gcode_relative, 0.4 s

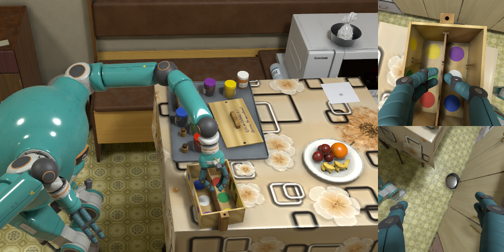R 286 -377 982, 39 -1 -92, 62 -73 28, 126, tips 0 -75 146, 12 74 147, -12 74 147. L 646 -60 834, 21 -29 -93, -92 -39 -8, 11, tips 0 14 146, 12 -13 146, -12 -13 147. Base. Camera 649 -1217 2241, -7 72 -70, 99 12 3

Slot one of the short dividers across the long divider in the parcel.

T2 G91 G1 X-30.0 Y70.4 Z28.7 A0.2 B0.1 C-1.7 S12.4
